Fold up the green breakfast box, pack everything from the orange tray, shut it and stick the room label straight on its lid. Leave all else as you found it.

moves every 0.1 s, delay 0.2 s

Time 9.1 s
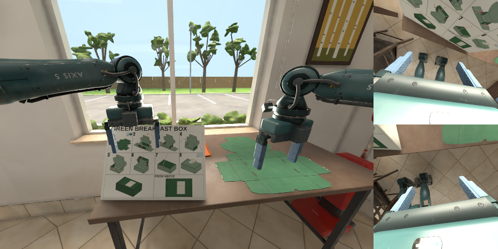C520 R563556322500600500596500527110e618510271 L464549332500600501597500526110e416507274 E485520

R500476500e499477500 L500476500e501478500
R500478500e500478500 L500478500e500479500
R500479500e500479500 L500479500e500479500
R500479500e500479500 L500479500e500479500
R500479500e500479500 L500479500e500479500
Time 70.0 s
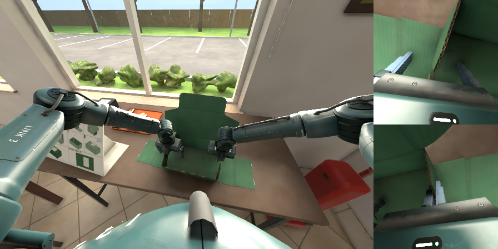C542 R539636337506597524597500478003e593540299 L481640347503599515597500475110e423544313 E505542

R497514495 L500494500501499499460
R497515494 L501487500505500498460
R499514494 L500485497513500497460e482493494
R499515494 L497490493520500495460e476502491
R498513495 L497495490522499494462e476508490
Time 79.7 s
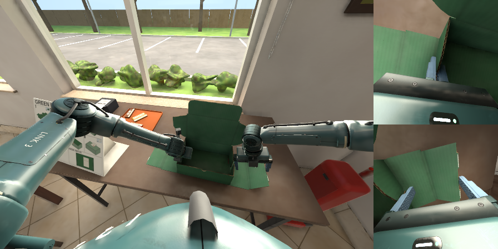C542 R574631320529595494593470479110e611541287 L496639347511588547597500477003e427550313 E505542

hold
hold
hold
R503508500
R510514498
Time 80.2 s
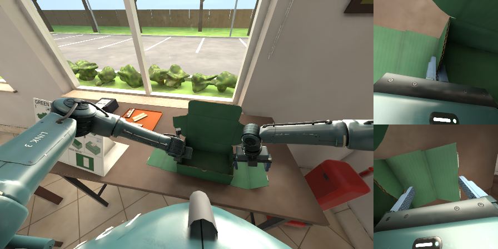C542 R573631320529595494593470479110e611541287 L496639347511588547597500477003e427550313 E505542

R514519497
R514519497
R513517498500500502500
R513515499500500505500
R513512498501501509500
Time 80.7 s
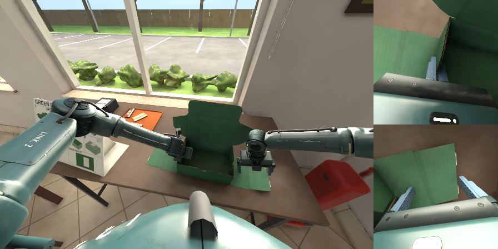C542 R578637319526596495594473479110e614544284 L496639347511588547597500477003e427550313 E505542

R513508498502501512500
R510504499503501514500
R503499501504500516500e517498475
R501496501504500518500
R501495501504500518500
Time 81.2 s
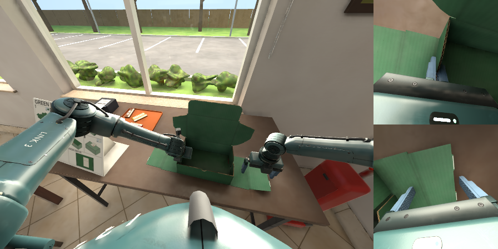C542 R581639318502600500597498478110e623545273 L496639346511588547597500477003e427550313 E505542

R502495501504500519500
R500495502505500519500
R497495503504500516500
R493494503503500513500
R486494505502500509500
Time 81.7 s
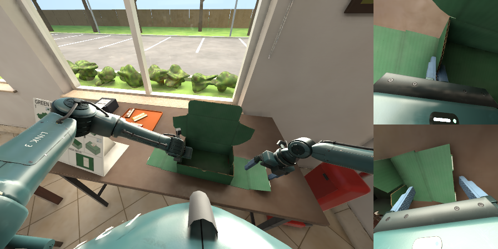C542 R581636318468594508592533479110e631546259 L496639346511588547597500477003e427550313 E505542

R480496507501500505500
R474498508
R464499509e493500518
R465501507501499505500e493502516
R506502501500500500500e502501495 L500502502500500500500
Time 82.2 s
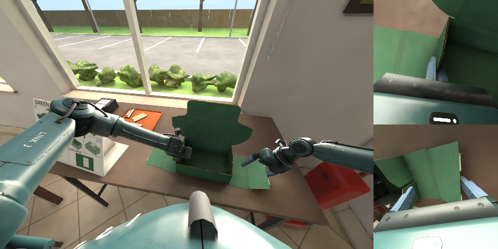C542 R573633320459591510589542480110e631546258 L495639347510588547597501477003e426550313 E505542

hold
hold
R499500500
hold
hold
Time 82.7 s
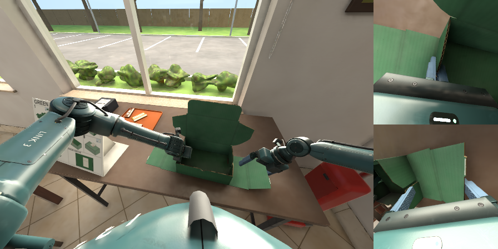C542 R573633320460591510589542480110e630547258 L495639346510588546597501477003e427550312 E505542

L499507500503499499500
R498500500500500501500 L499512500504498498500
R492499501501500505500 L499513499
R485498502501500508500 L499513499504499499500
R480502503500500503500
R479505502499499497500
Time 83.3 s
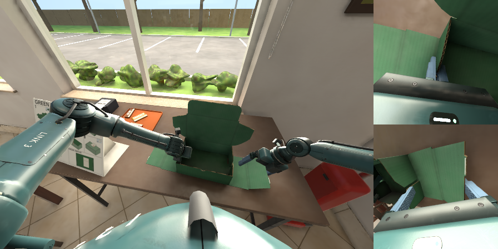C542 R572633320457590510587544480110e630547259 L496639347511588546598500478003e427551312 E505542

R483502502500499503500
R490496502502500512500
R493488502503500517500
R497480503504500517500
R496474504504500514500
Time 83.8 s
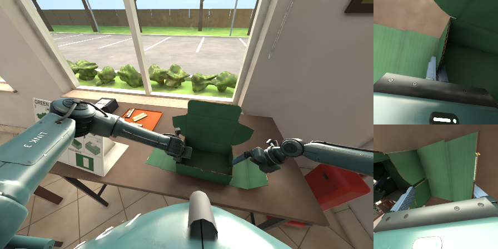C542 R564631321446583512581555481110e630550258 L496639347511588547597500478003e426551312 E505542

R492471505503500509500
R485470506501500504500e501490501
R481474506500500500500
R478477507500499498500
R476481507
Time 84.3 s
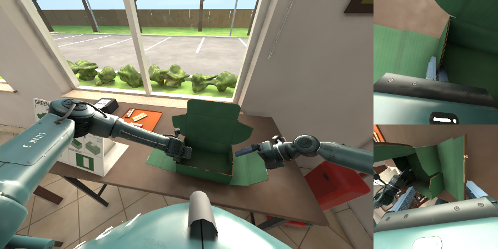C542 R560617322433573515571569483110e632547255 L495638347511587548598500478003e426551312 E505542

R474484508500500499500
R472487508
R470491508500500501500
R469496508500500503500
R470502508500500503500
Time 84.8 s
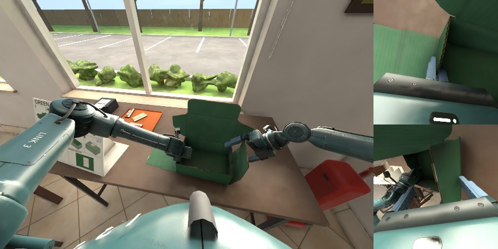C542 R547608325435574515573567484110e628545264 L496639347511587548598500478003e426551312 E505542

R473507508500500503500e489503519
R480508506501500503500
R486507503
R509503498500500503500
R529496493
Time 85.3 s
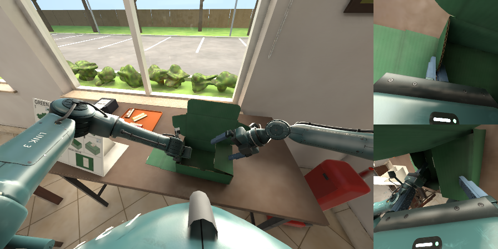C542 R535609328433572515571569484110e624545271 L495639347511587548598500478003e426551312 E505542

R543497490
R546503489
R546512490
R544520491
R538529492e505503484
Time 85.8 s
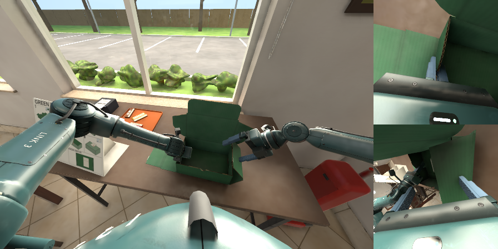C542 R549608325431571516569571484110e630546259 L496639347511587548598500478003e427551312 E505542

R529535494
R516539498
R503537500
R489523503500500501500
R481507506501500503500
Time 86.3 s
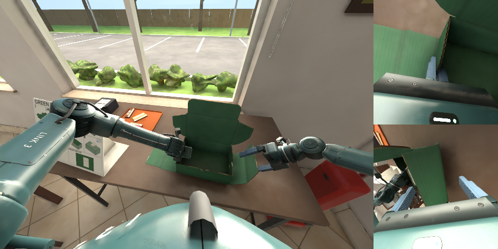C542 R566623321430570516568571484110e632550252 L496639347511587548598500478003e426551312 E505542

R482490505502500508500
R488480503503500514500
R492477503504500518500
R490477504505500519500
R486478504504500518500
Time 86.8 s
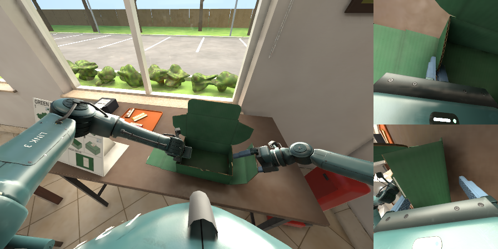C542 R559624322423561517559579486110e631554254 L496639347511587548598500478003e427551312 E505542

R483481505504500517500e496518497
R480486506503500513500e494520500
R480492506502500509500e494517502
R486496504501500505500e496510502
hold
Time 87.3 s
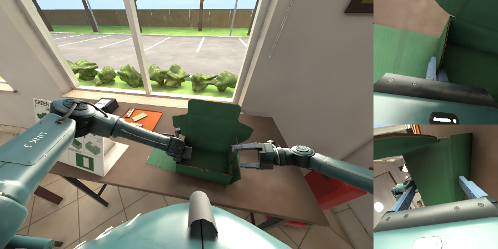C542 R551613324408534521533594492110e630562252 L495639347511587548598500478003e427551312 E505542

hold
R499501501
R499502502500500500460
R499505502500500500460
R500508502499499499460
R499510501499499497463e498505501
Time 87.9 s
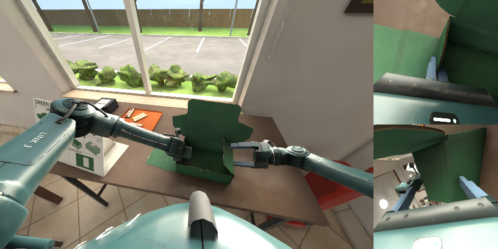C542 R548612325407530521529596493108e629564252 L496639347511587547598500478003e427551312 E505542

R498511502498500494500e498504501
R498512501497500491500
R497512502497500488500
R496511502496500482500
R495510502495500478500
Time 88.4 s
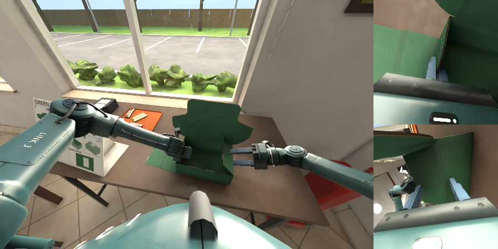C542 R548617325410539520538592491063e628565253 L495639347511587547598500478003e426551312 E505542

R495510502495500476500
R496512502496501475500
R497514501500501474500
R497516501502501474500
R498519503504502475500e487489527
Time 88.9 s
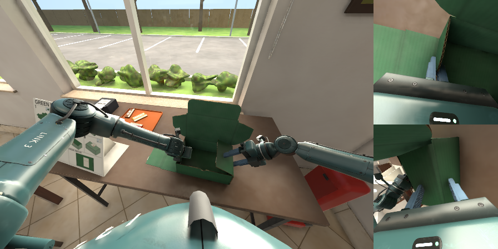C542 R547623325433572516571569485062e627556262 L496639347511587547598500478003e427551312 E505542

R499520507505504475500e483495529
R500521510506505475500
R500520510507505477500
R501513507505503485500
hold
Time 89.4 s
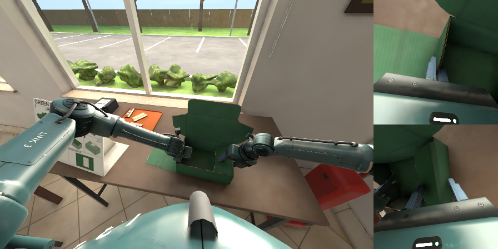C542 R545631327472592526593533485062e620552276 L496638347511587547598500478003e427551312 E505542

hold
hold
R501502502
R503503502501501498460
R507507504504502493460
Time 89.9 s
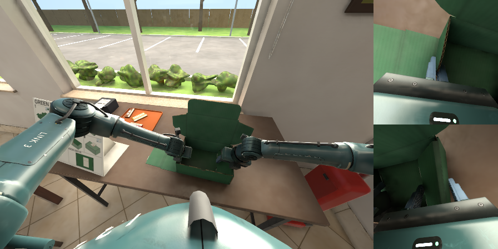C542 R546634329485594531597521484062e616554280 L496638347511587548598500478003e427551312 E505542

R509509505506503489490
R510509504503503488490
R510508501499504490460
R510505500498504492460
R507504500499502494500
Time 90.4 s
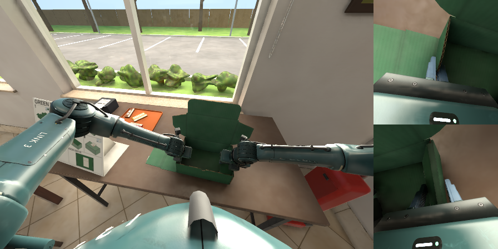C542 R549637330498593537598509482041e613555282 L496638347510587548598500478003e427551312 E505542

R504502501499501497500
hold
R499501501
hold
hold
